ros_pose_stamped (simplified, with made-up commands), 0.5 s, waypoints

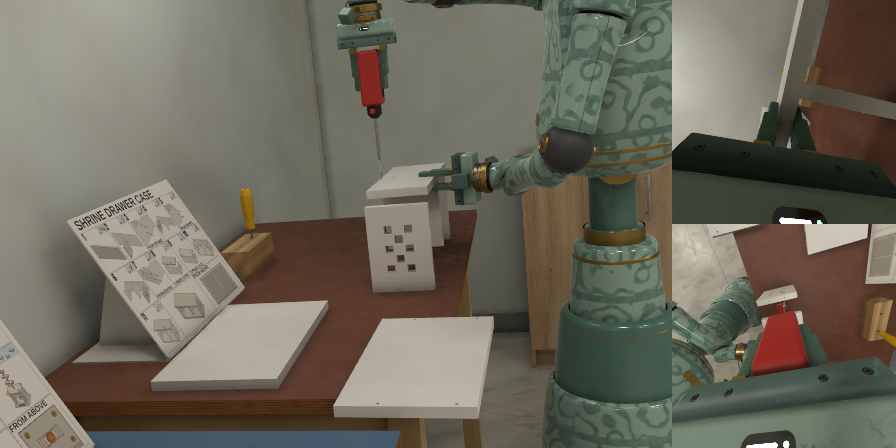R 472 124 1231, 0 -1 -100, 100 -6 0, 42. L 392 -66 997, 95 -32 -2, -1 2 -100, 17. Base. Camera 302 1728 1297, 16 -96 -21, -98 -14 -11
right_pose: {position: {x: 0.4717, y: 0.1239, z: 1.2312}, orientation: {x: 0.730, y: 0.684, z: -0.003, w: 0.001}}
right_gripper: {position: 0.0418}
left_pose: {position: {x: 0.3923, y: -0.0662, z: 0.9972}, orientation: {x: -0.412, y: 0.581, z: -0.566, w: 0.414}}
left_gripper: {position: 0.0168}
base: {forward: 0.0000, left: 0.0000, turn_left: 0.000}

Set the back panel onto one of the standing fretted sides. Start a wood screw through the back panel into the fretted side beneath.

right_pose: {position: {x: 0.4714, y: 0.1234, z: 1.2324}, orientation: {x: 0.730, y: 0.684, z: -0.003, w: 0.001}}
right_gripper: {position: 0.0318}
left_pose: {position: {x: 0.3931, y: -0.0270, z: 1.0029}, orientation: {x: -0.410, y: 0.568, z: -0.578, w: 0.420}}
left_gripper: {position: 0.0000}
base: {forward: -0.0002, left: -0.0001, turn_left: 0.000}
